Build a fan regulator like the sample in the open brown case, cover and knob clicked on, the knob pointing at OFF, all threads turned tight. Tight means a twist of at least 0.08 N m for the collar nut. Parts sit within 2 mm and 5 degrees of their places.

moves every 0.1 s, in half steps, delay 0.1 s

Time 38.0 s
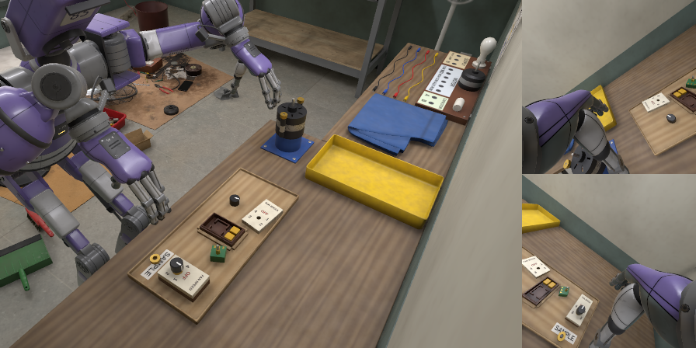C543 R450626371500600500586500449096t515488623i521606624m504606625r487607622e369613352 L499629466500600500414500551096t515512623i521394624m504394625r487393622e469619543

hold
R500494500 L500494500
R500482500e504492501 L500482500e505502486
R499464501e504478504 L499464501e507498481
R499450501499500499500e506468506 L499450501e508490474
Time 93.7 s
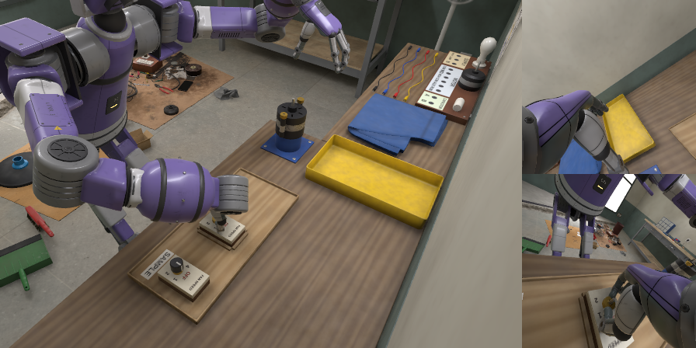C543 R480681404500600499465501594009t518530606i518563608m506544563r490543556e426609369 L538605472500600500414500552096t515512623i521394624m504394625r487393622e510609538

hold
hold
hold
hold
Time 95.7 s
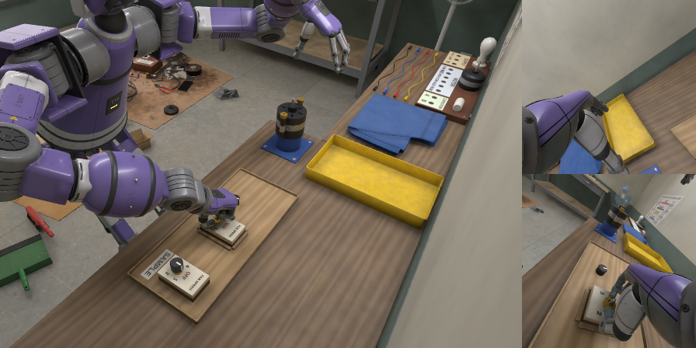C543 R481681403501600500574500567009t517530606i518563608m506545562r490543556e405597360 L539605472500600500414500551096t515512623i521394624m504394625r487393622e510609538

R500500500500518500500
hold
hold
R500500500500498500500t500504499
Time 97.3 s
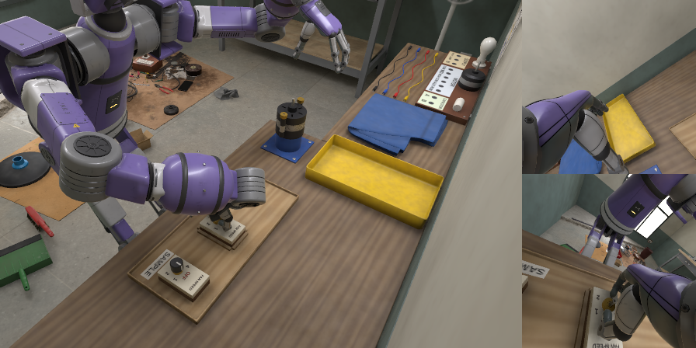C543 R481681405501600502425499566016t517526607i517568608m506544571r490540563e435610375 L539605472500600500414500551096t515512623i521394624m504394625r487393622e510609538

R497500497496376499500m500500502
R497500497494376500500
R499500496494378500500e532472533
R499500496496376499500
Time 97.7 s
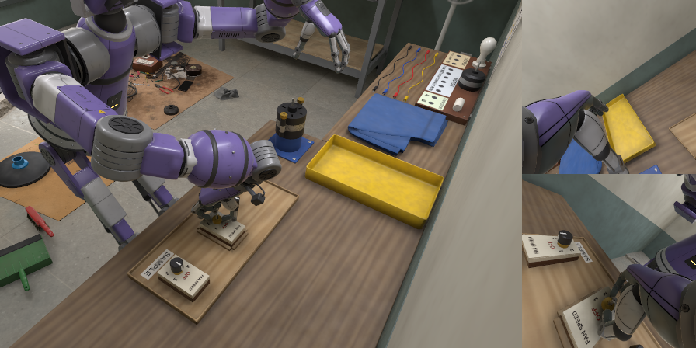C543 R480681405500600501401500486015t517526607i517568608m506544573r490541564e444606383 L539605472500600500414500551096t515512623i521394624m504394625r487393622e510609538

R499500496497376500500
R499500496497378500500m500500501r500500501
R501498496499378499500e491458492
R500500497499380499500
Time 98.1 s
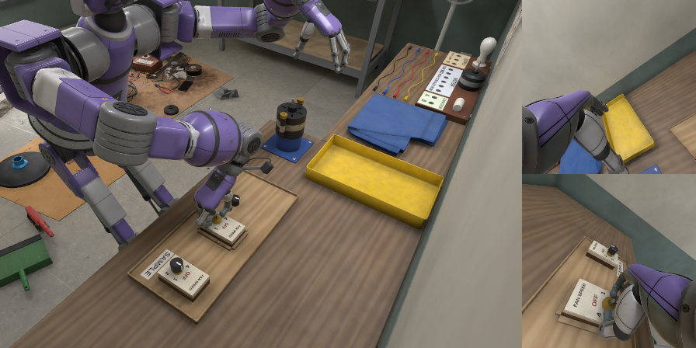C543 R480681404500600500448500414015t517526607i517568608m506544574r490541565e444599383 L539605472500600500414500551096t515512623i521394624m504394625r487393622e510609538

R500500497500380500500r500500501e468470470
R501498496500378500500
R501500496500378500500
R501500499500378500500e425482442 Le500498500
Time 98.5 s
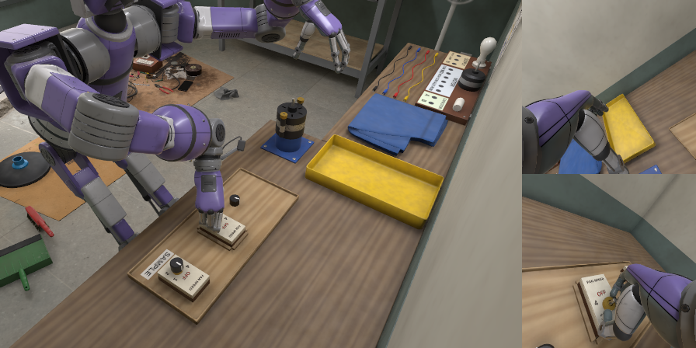C543 R480681403500600500531500405015t517526607i517568608m506544574r490541566e436592376 L539605472500600500414500552096t515512623i521394624m504394625r487393622e510609538

R503500500500378500500e402508428 Le500496500
R501500499501378499500e375538422
R503500497501390499500e373550433 Le500500500
R503500494501404499500e390546453
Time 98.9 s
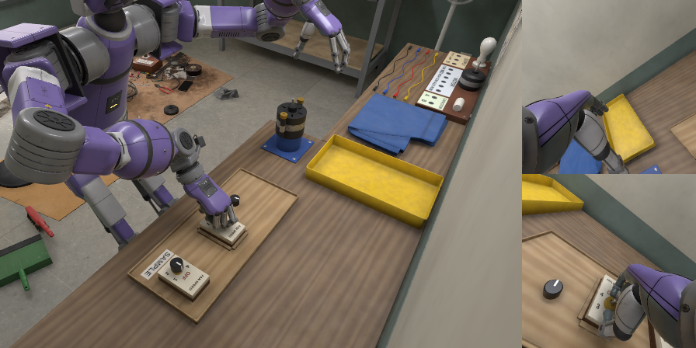C543 R480681404499600499591500459015t517526607i517568608m506544574r490541566e415597363 L539605472500600499414501551096t515512623i521394624m504394625r487393622e510608539

R504502496501428499500
R504496496501456496500e459512488
R501500499501480499500
hold
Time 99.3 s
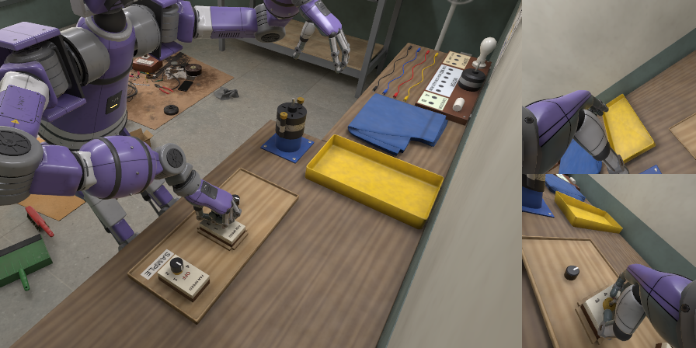C543 R481681403500600499600500495015t517526607i517568608m506544574r490541566e405600359 L539605472500600500414500551096t515512623i521394624m504394625r487393622e510609538

hold
hold
Rt500505500i500495500
R500500497501504501500
R500500497501510501500i500495500
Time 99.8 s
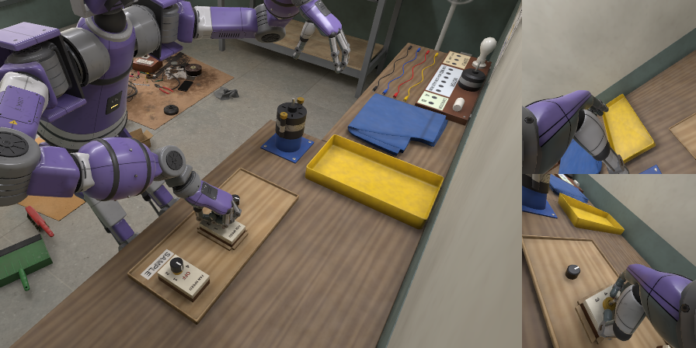C543 R481681403500600500600500495014t517527607i517567608m506544574r490541566e405600359 L539605472500600500414500551096t515512623i521394624m504394625r487393622e510609538

R499500499500522500500t500498499i500499499
R499502501500548500500t500500498i500498498r500500499
R500502500500574500500t501503498i501496498m500500497r500500497
R499502501500596500500t501505498i501495498
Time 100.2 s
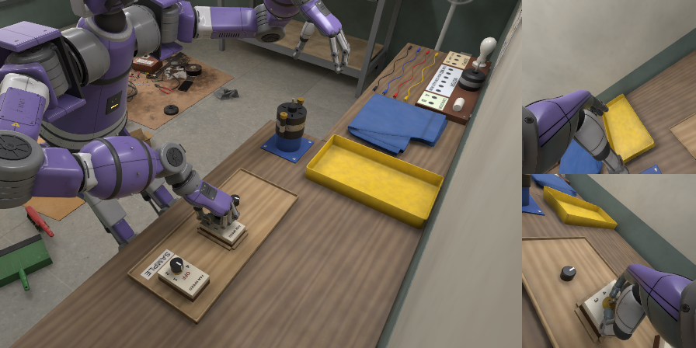C543 R480681403500600500598500478011t517528606i518564607m506544574r490541566e406602360 L539605472500600500414500551096t515512623i521394624m504394625r487393622e510609538

R499500501500610500500m500500497r500500497
R497500503499618501500t501505499i501495499m500500497r500500497e596534548
R497500503499620501500m500500497e594528555
R499502504499618501500t501505498i501494498m500500497r500500497e592500558
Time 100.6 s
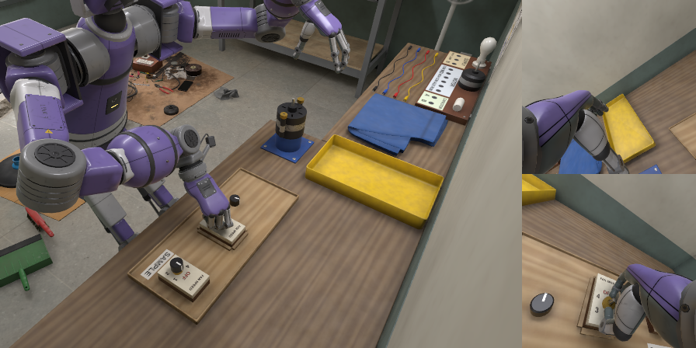C543 R480681403500600501558501419009t517530606i518563607m507544570r490541562e421610366 L539605472500600500414500551096t515512623i521394624m504394625r487393622e510609538

R499502504499616501500t501506498m500500497e588472562
R500500503497620503500m500500497r500501497e582450565
R500500503497620503500e565450560
R500500503499620501500m500500497r500501498e549462550
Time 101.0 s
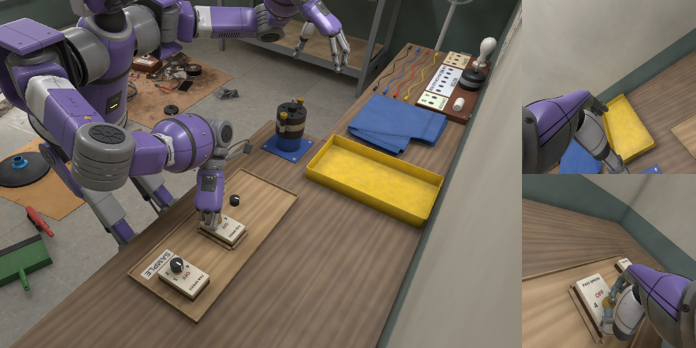C543 R480681404500600500469500405008t518530606i518563607m507544565r490541558e441604381 L539605472500600500414500551096t515512623i521394624m504394625r487393622e510609538

R501500501500618500500e529490531
R501500501501618501500m500501498r500501499
R501502501501620501500
R503502500501616501500
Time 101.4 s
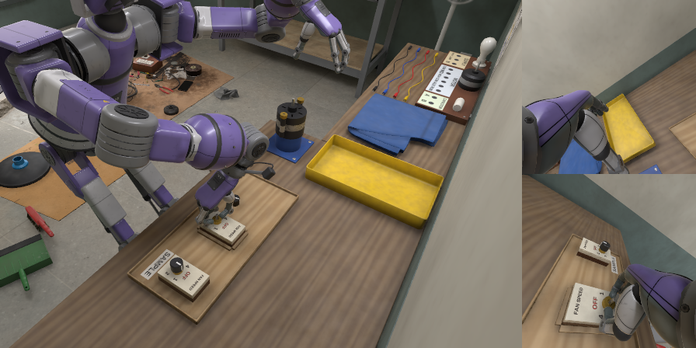C543 R480681404500600500409500459009t518530606i518563607m507544563r490542556e445605384 L539605472500600500414500551096t515512623i521394624m504394625r487393622e510609538

R503502500500616500500
R503502500501616499500e470514468
R503502500501616499500
R501502499501618499500
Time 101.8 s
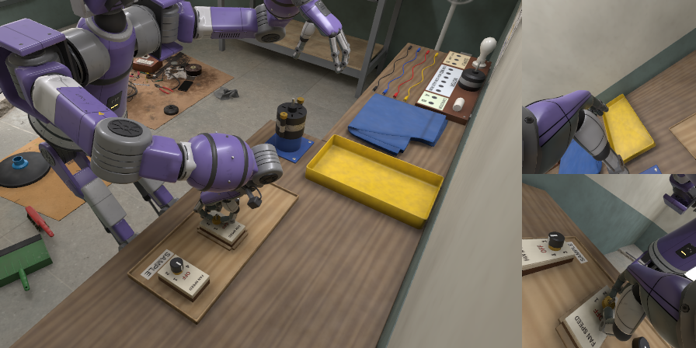C543 R481681404500600500408500538009t518530606i518563607m507545563r490543556e439609378 L539605472500600500414500551096t515512623i521394624m504394625r487393622e510609538

R501502499500618500500
R503502497500616500500
R503502497501616499500
R501502496501618499500
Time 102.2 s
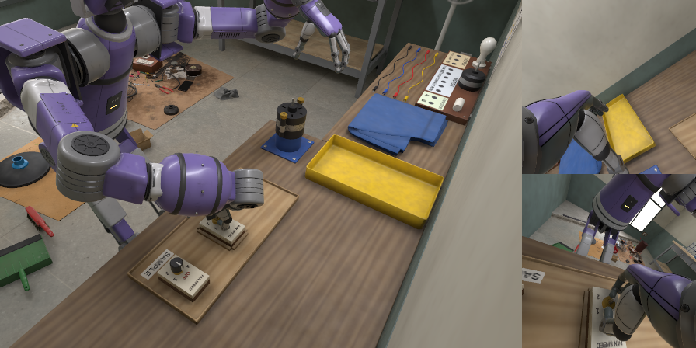C543 R481681404499600499457501590009t518530606i518563607m507545563r490543556e429610370 L539605472500600500414500551096t515512623i521394624m504394625r487393622e510609538

R499500496501616499500
R499500496501606499500
R499500499501592496500
R500500500501564496500
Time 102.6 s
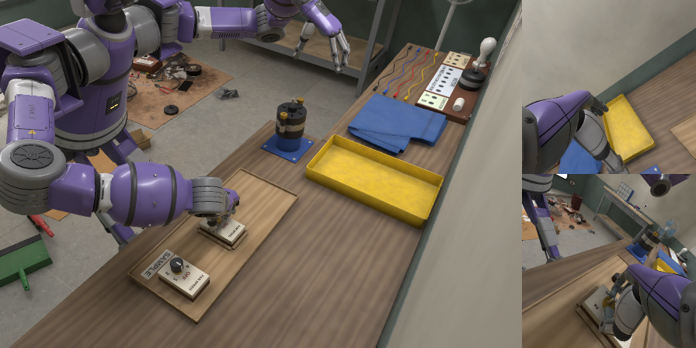C543 R481681403499600500542501591009t517530606i518563607m507545563r490543556e408606360 L539605472500600500414500551096t515512623i521394624m504394625r487393622e510609538

R500500500501540499500
R500500500501518499500
hold
hold
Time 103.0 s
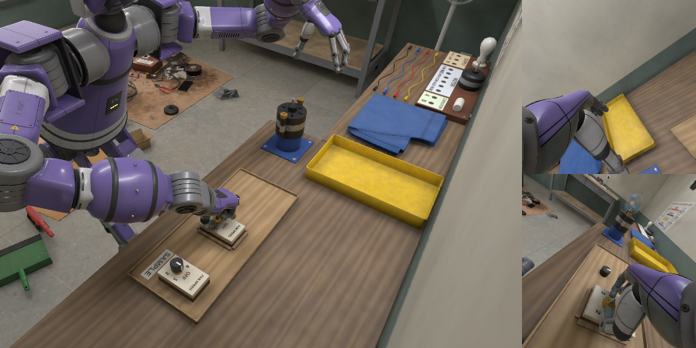C543 R481681403500600501564500577009t518530606i518563608m507545563r490543556e405604359 L539605472500600500414500551096t515512623i521394624m504394625r487393622e510609538

R500502500500492500500t501504498i501495498
R500502500499480501500t500501499i500498499
R500502503497452500500t500499500i500501500
R500502503499424499500t500498500i500501500
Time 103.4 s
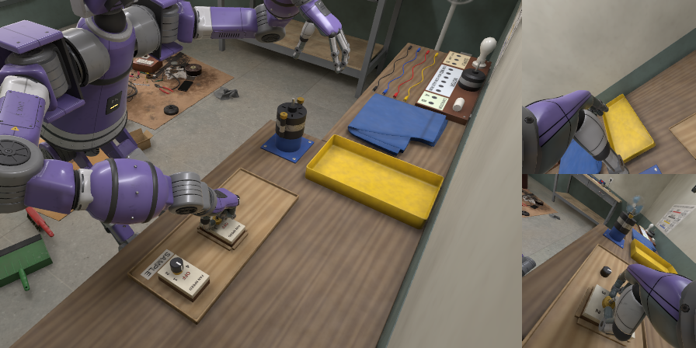C543 R481681403500600500557500582009t518530606i518564608m507545563r490543556e407606360 L539605472500600500414500551096t515512623i521394624m504394625r487393622e510609538

R500502503500402500500t499497500i500502500
R501500504500390500500t499497501i500502500
R500498506500382500500t499497500i499502500
R499500504499382501500t500499500m500499503r500499503
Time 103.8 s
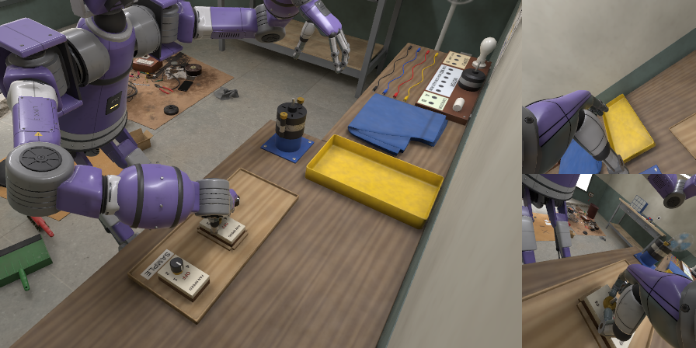C543 R481681404501600500490500600014t517527607i518566608m507545563r490543556e422611366 L539605472500600500414500551096t515512623i521394624m504394625r487393622e510609538

R497500503499382501500m500499506r500499505e590496559
R497500503499382501500i500501500r500499505
R499498501497382500500m500500506r500499505
R497500500497380500500m500500505r500499504
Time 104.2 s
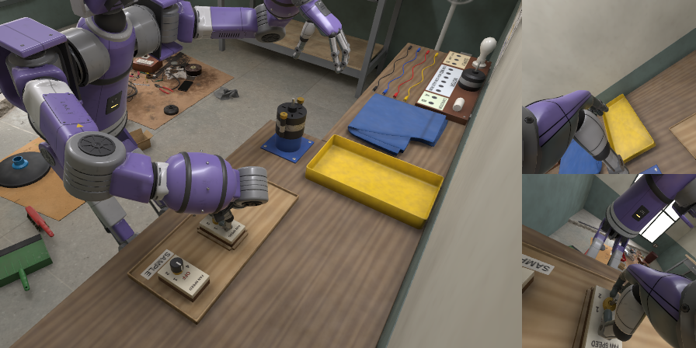C543 R481681404501600501427500569014t517526606i517567608m507544568r490542561e434611375 L539605472500600500414500551096t515512623i521394624m504394625r487393622e510609538

R499500499497380500500
R499500499497384500500e535474533
R499498499496382499500e529454528
R497498497496382499500m500500501r500500501
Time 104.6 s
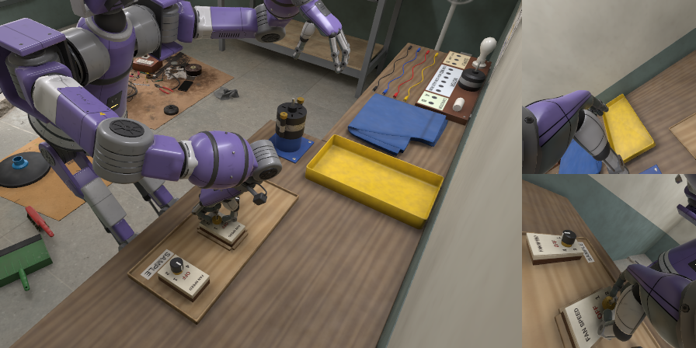C543 R480681405500600501400500492015t517526606i517568608m507544572r490541565e444608383 L539605472500600500414500551096t515512623i521394624m504394625r487393622e510609538

R499498496497382500500e504454507
R499500496500384500500m500500501
R499500496500384500500
R499502496500384500500
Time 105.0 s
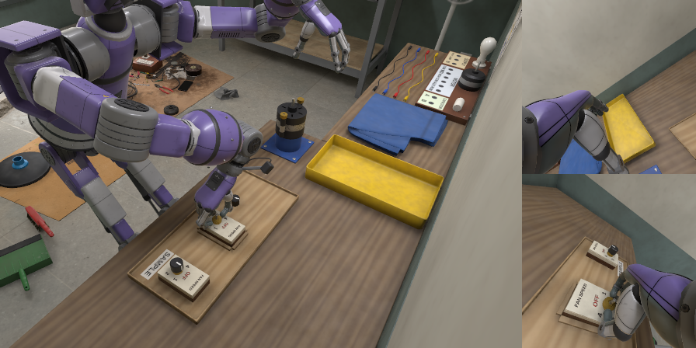C543 R480681404500600500439500421015t517526606i517568608m507544573r490541565e445599385 L539605472500600500414500551096t515512623i521394624m504394625r487393622e510609538

R500498497499386499500m500500501
R501498499500386500500
R501500499500384500500e441478452
R503500497500382500500e419502434 Le500502500
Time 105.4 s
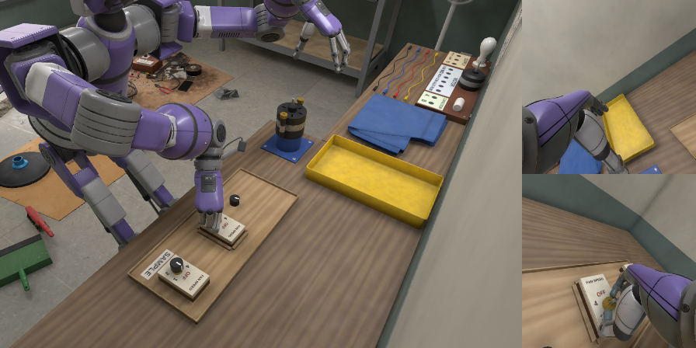C543 R480681403500600500516500401015t517526606i517568608m507544574r490541566e439592379 L539605472500600500414500551096t515512623i521394624m504394625r487393622e510609538

R501500499501382499500e392526421
R503498497501384499500e374548423
R503500497501394499500e376554436
R503500494500410497500e404536461
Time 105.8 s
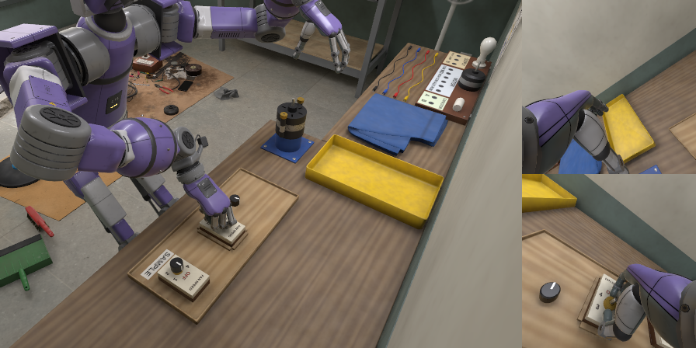C543 R480681403499600500589501454015t517526606i517568608m507544574r490541566e414598362 L539605472500600500414500552096t515512623i521394624m504394625r487393622e510608539

R504502496500434497500e436524477
R504496496501462499500
R503500497503484500500
hold
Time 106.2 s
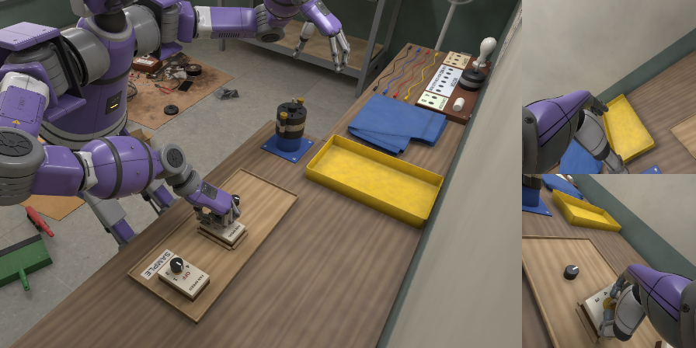C543 R481681403500600499600500492015t517526606i517568608m507544574r490541566e406600359 L539605472500600500414500551096t515512623i521394624m504394625r487393622e510609538

hold
hold
R500500500t500505500i500495500
R500500500500502500500
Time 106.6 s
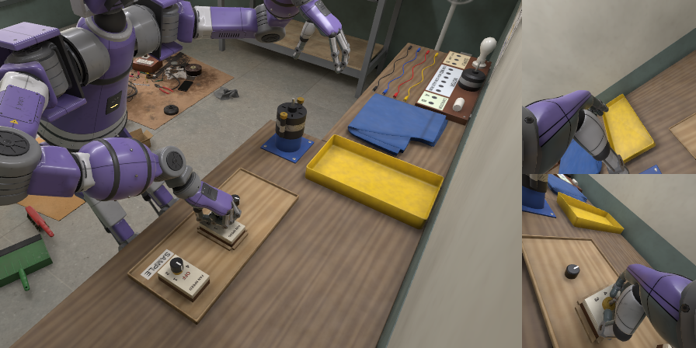C543 R481681403500600500600500494013t517527606i517567608m507544574r490541566e405600359 L539605472500600500414500551096t515512623i521394624m504394625r487393622e510609538

R499500501500510500500i500495500
R500500500500520500500t500498500i500499500
R499502499500546500500t500500499i500497499m500500499
R497502500500574500500t501503498i501495497m500500497r500500498
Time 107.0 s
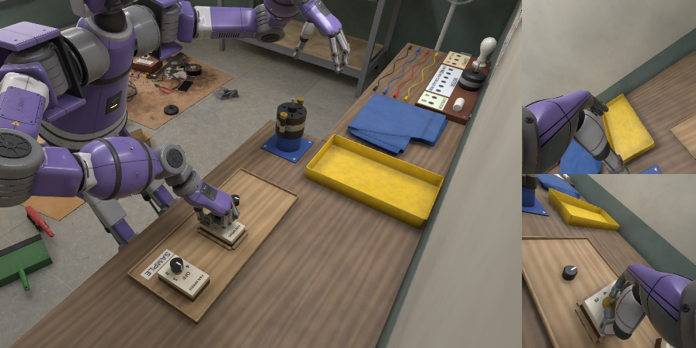C543 R481681403500600500599500484011t517528607i518564608m507544574r490541566e406601359 L539605472500600500414500551096t515512623i521394624m504394625r487393622e510609538

R496502501500598500500t501506498i501494497r500500497
R497500503500610500500m500500497e588532538
R500500503499616501500t501506498i501494498m500500497r500500497
R500500503499618501500m500500497r500500497e593528553
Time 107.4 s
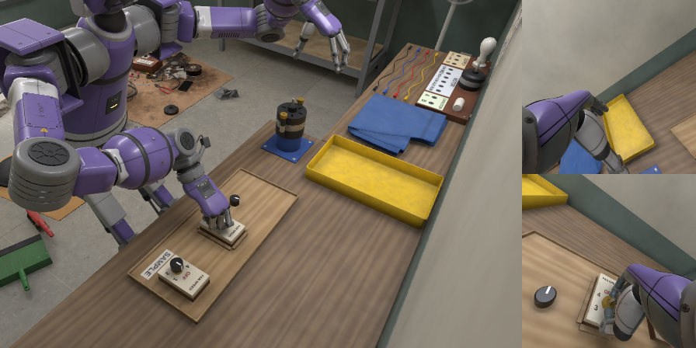C543 R480681403500600501558501419008t517530606i518562607m507544570r490541562e422609366 L539605472500600500414500551096t515512623i521394624m504394625r487393622e510609538

R499502504499618501500m500500497e590504559
R499502504499616501500m500500497r500501497e588470562
R500500503497616503500e578450561
R501500501500618503500m500500497r500501497e563452558
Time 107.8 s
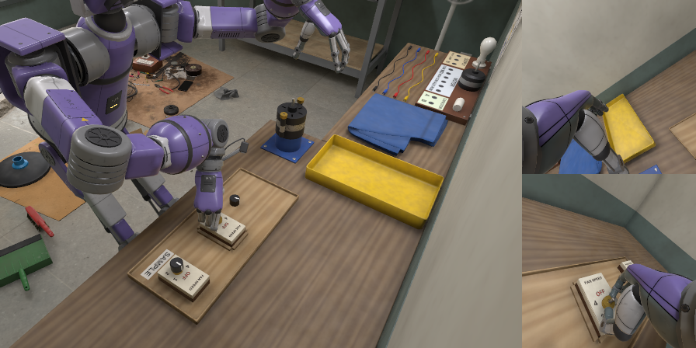C543 R479681404501600500480501402008t517530606i518563608m507544567r490542559e439606378 L539605472500600500414500551096t515512623i521394624m504394625r487393622e510609538

R501500501499620501500e543476544
R501500501499620501500e528490532
R501502501501618501500m500501498r500501499
R503500500501620501500
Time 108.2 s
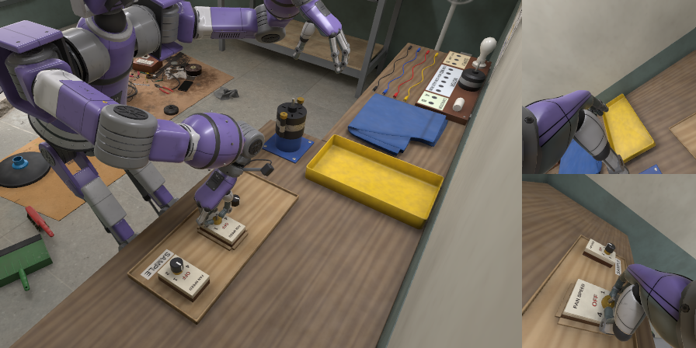C543 R480681404500600500414500449008t517530606i518563608m507544564r490542557e445603385 L539605472500600500414500551096t515512623i521394624m504394625r487393622e510609538

R503500500501618501500
R501502499500618500500e481520479
R501502499500618500500
R501500499500618500500
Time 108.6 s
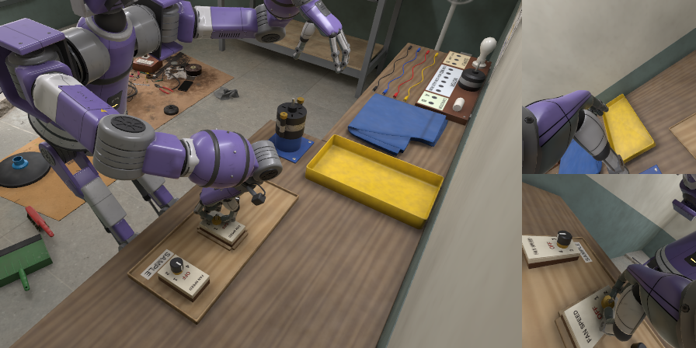C543 R481681405500600499402500518008t517530606i518563608m507545563r490543556e443607383 L539605472500600500414500551096t515512623i521394624m504394625r487393622e510609538

R501500496501618499500
R501502496501618499500
R501502496503620500500
R501500496503620500500
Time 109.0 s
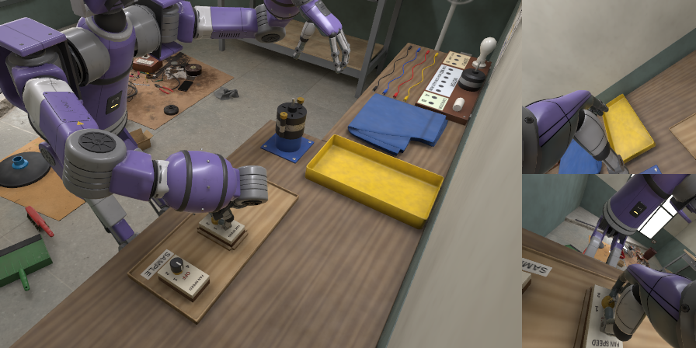C543 R481681404500600499447501585008t517530606i518563608m507545563r490543556e433609373 L539605472500600500414500551096t515512623i521394624m504394625r487393622e510609538

R499500496501618499500
R499500496501618499500
R499500499501610499500
R499500499501594499500
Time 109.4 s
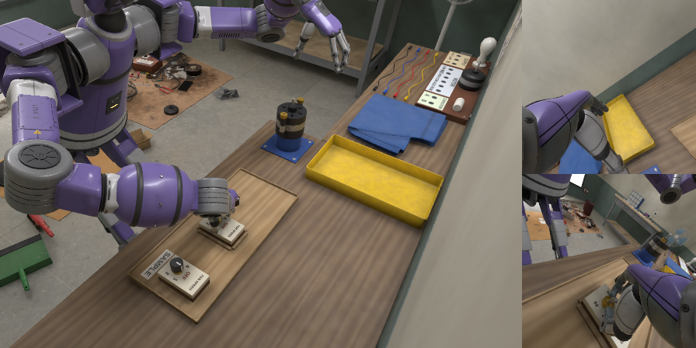C543 R481682403500600499525501597008t517531606i518563608m507545563r490543556e415608363 L539605472500600500414500552096t515512623i521394624m504394625r487393622e510609538

R500500500501568499500
R499500501503540497500
R499500501501520499500
hold
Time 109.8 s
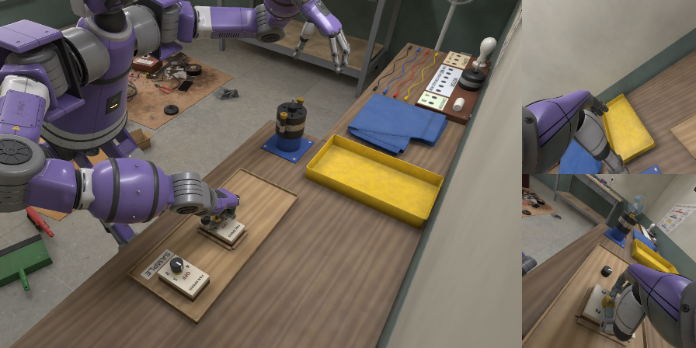C543 R481682403500600500563500578008t517531606i518563608m507545563r490543556e405604359 L539605472500600500414500551096t515512623i521394624m504394625r487393622e510609538

hold
hold
R499500501500490500500t501503499i500497499
R499500501500478500500t500499500i500499500
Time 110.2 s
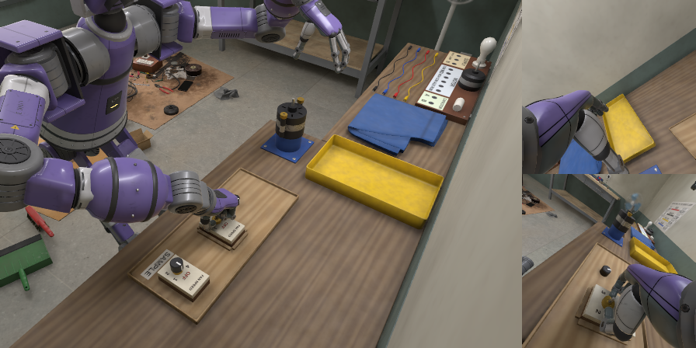C543 R481682403500600500563500577008t517531606i518563608m507545563r490543556e405603359 L539605472500600500414500551096t515512623i521394624m504394625r487393622e510609538

R500502503500448500500i500501500
R500502503500420500500t500498500i500501500
R500502503500394500500t500497500i500502499
R500500503500384500500t500497500i500503500
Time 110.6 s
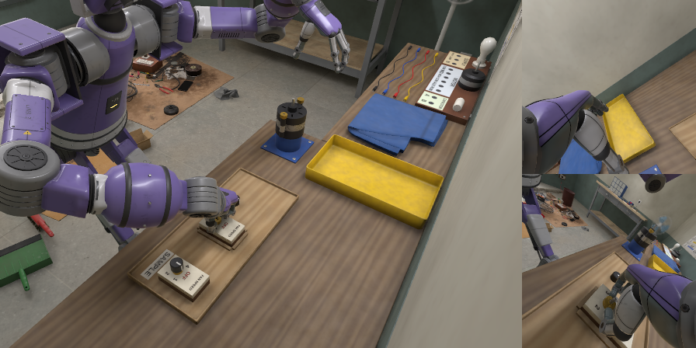C543 R481682404500600500526500597011t517529606i518565608m507545563r490543556e410608361 L539605472500600500414500551096t515512623i521394624m504394625r487393622e510609538

R500500503500376500500t499497500e600508552
R499500504500374500500t500499500i500502500m500500501
R499500501497374500500m500499504r500499503
R499500501497374500500
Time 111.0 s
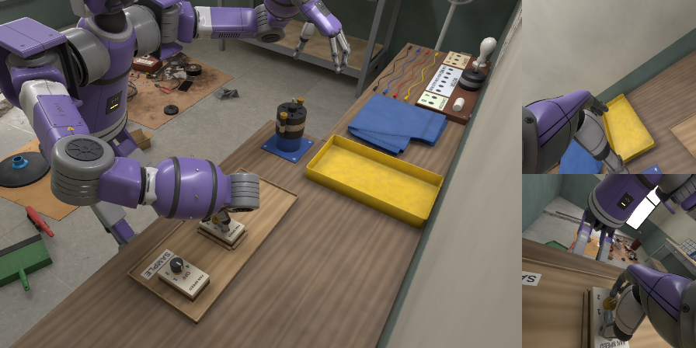C543 R480682405500600501434499576015t516526606i518568608m507544564r490543557e433611373 L539605472500600500414500551096t515512623i521394624m504394625r487393622e510609538

R499500499497374500500m500499504r500499504
R499500499497374500500m500500504r500499504e549480547
R497500497496374499500m500500505r500499505
R497498497496376499500
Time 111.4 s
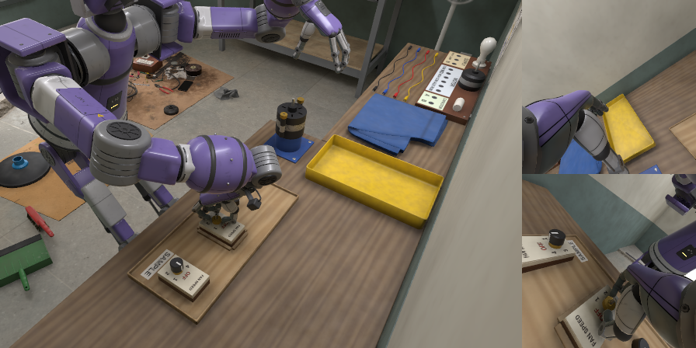C543 R480682405500600501400500508015t517526606i518568608m507543569r490541561e442609381 L539605472500600500414500551096t515512623i521394624m504394625r487393622e510609538

R497500497497374500500m500500503r500499503
R500500497499376499500e503462503
R500500497500374500500m500500502
R499500496500374500500r500500501
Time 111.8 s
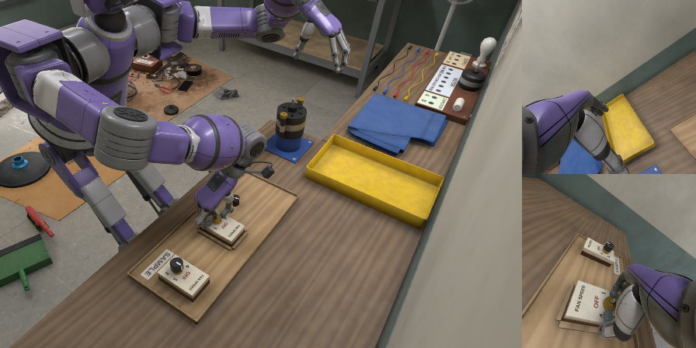C543 R480682404500600500431500428015t517526606i518568608m507543573r490540565e445603384 L539605472500600500414500551096t515512623i521394624m504394625r487393622e510609538

R499500496500374500500
R501500496499378499500e467456471
R503500497499376499500
R501500499500374500500e430478443
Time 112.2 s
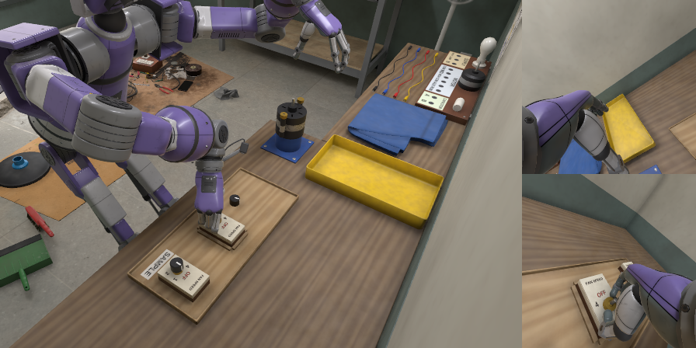C543 R480682403500600500524500403015t517526606i518568608m507543574r490540566e437593378 L539605472500600500414500551096t515512623i521394624m504394625r487393622e510609538

R501500499501376501500e402510426
R503500497503380500500e381534422
R503500497501386499500e376540430
R503498497500402497500e390542450
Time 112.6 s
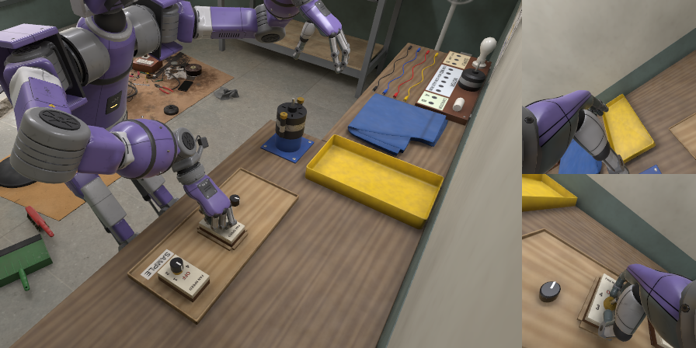C543 R480682403499600500589501455015t517526606i518568608m507543574r490540566e416597363 L539605472500600500414500552096t515512623i521394624m504394625r487393622e510609538

R503498497500430497500e423530470
R503500494501460499500
R504500496501482499500
hold
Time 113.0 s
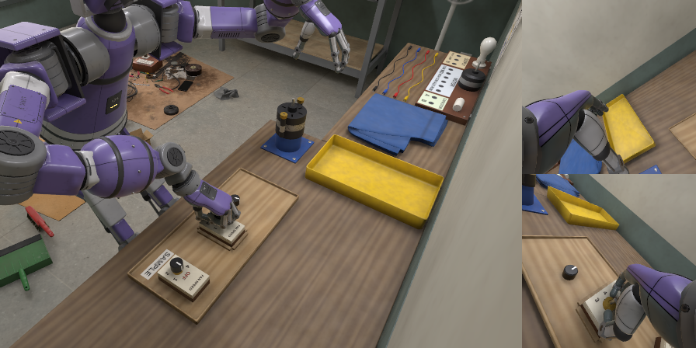C543 R480681403500600499599500488015t517526606i518568608m507543574r490540566e407600360 L539605472500600500414500551096t515512623i521394624m504394625r487393622e510609538

hold
hold
R499500499t501503500i500497500
R499500499501502501500t501505500i500495500
R497500500501510501500
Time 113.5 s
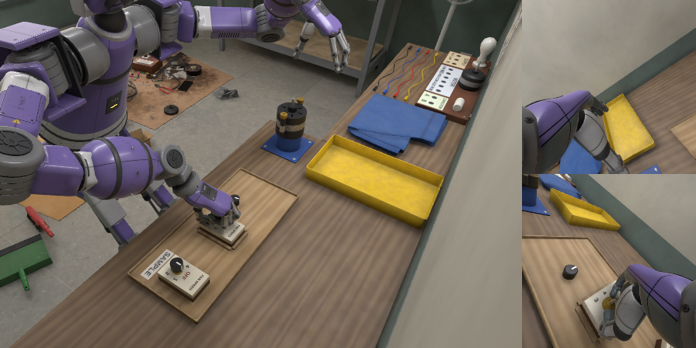C543 R480681403500600500599500489011t517528607i517565608m507543574r490540566e406600360 L539605472500600500414500551096t515512623i521394624m504394625r487393622e510609538

R500500500500522500500i500495500
R499500501500546500500t500501498i501496498
R499502501500574500500t501510495i502489494m500500498r500500498
R497502503500598500500t502518491i503483490m500500497r500500497
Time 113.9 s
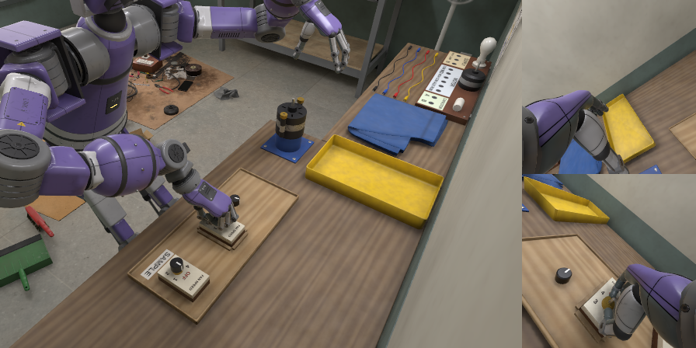C543 R480682403500600500591500458009t517529606i518562607m507543574r490540566e411604361 L539605472500600500414500551096t515512623i521394624m504394625r487393622e510609538

R499500501500610500500t503520490i504482489m500500497e587534539
R497500503500616500500t503521489i501480488m500500497r500500497
R499502504499618501500t504521489m500500497r500500497e590534556
R499502504500618503500m500500497e587504559
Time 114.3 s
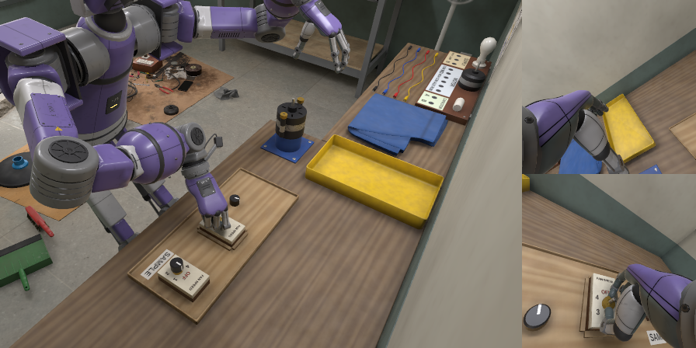C543 R480681403501600501544501410008t517530606i519563608m507544570r490540562e423609367 L539605472500600500414500551096t515512623i521394624m504394625r487393622e510609538

R499502504500618503500m500500497r500500497e585468562
R499502504499618504500e576450562
R500502503499620504500i503479487m500500497r500501497e563452558
R501502501499618501500e539482540
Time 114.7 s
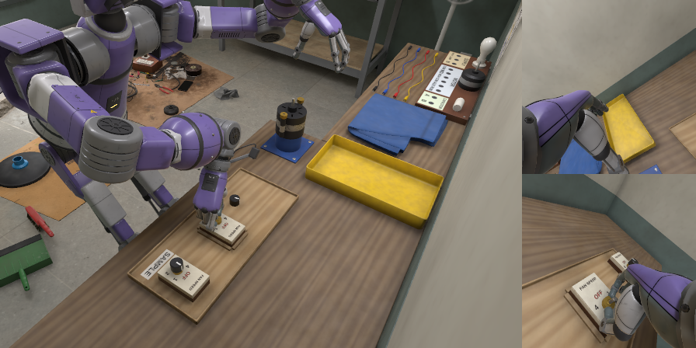C543 R479681404500600501464501407008t517531606i519563608m507544567r490540559e439605378 L539605472500600500414500551096t515512623i521394624m504394625r487393622e510609538

R501502501500618500500
R501502501500618500500t504521489m500501498r500501499
R501502501501620501500
R500502500501616501500
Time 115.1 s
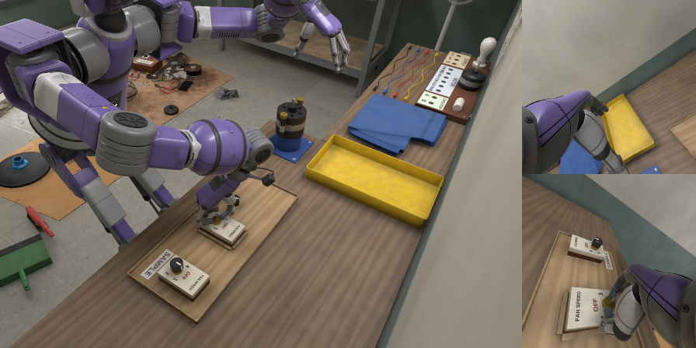C543 R480681405500600500403500475008t518530607i518563608m507544563r490542557e444608383 L539605472500600500414500551096t515512623i521394624m504394625r487393622e510609538

R501502499501616501500r500501499
R501502499500612500500
R503502497500606500500
R500500500500496500500
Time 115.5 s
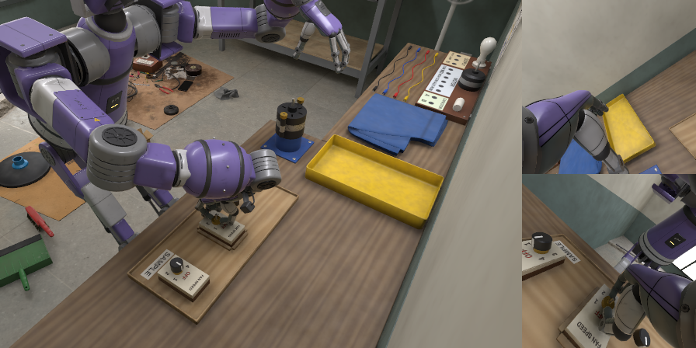C543 R481681405500600500414500550008t518530607i518562608m507545563r490543556e438612378 L539605472500600500414500551096t515512623i521394624m504394625r487393622e510609538

hold
hold
hold
hold
